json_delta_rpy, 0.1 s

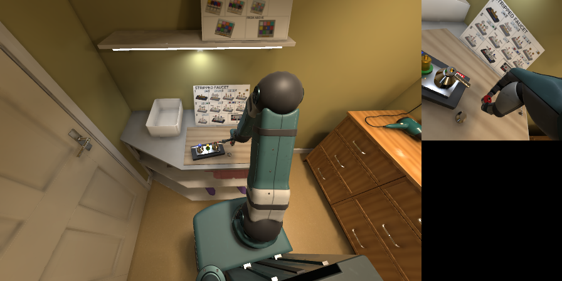R 522 -91 113, 1 -1 -100, 98 -22 1, 8, tips 15 29 125, 16 60 126, 7 44 64. Base. Head -12 52. Camera 14 157 821, 61 -13 -78, -21 -98 0

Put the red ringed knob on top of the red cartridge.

{"arm": {"position": {"x": 5.5, "y": 20.5, "z": 7.7}, "rotation": {"roll": 0.0, "pitch": 0.0, "yaw": 2.6}, "grip": 0.00}}
